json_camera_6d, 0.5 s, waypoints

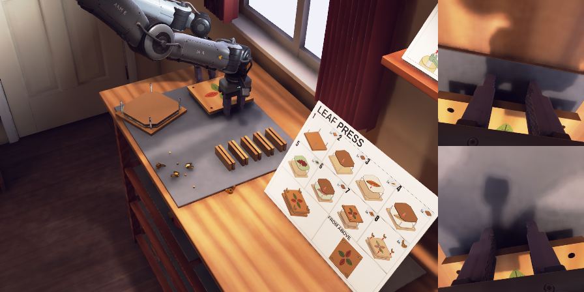R 48 -123 1668, -4 73 68, -88 30 -37, 40. L -47 -233 1803, 7 85 52, 88 -30 37, 40. Base. Camera 1024, 1 -76 -65
{"right": {"position": [0.048, -0.123, 1.668], "rotation": [0.473, 0.616, -0.629, -0.880, 0.301, -0.367], "gripper": 0.040}, "left": {"position": [-0.047, -0.233, 1.803], "rotation": [-0.474, -0.426, 0.771, 0.877, -0.302, 0.373], "gripper": 0.040}, "base": [0.000, 0.000, 0.000]}

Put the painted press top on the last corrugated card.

{"right": {"position": [0.043, -0.143, 1.660], "rotation": [0.473, 0.625, -0.620, -0.880, 0.304, -0.365], "gripper": 0.040}, "left": {"position": [-0.044, -0.245, 1.784], "rotation": [-0.473, -0.416, 0.776, 0.877, -0.304, 0.371], "gripper": 0.040}, "base": [0.000, 0.000, 0.000]}
